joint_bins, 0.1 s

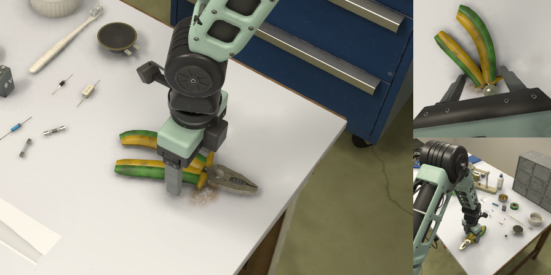R joints -27 47 0 112 0 21 22, 635 86 16, 0 0 -100, 10 -100 0, 80. Torso joints 606. Camera 324 585 827, 31 -54 -78, -82 -57 6

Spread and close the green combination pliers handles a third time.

128 128 128 128 128 129 128 185 128
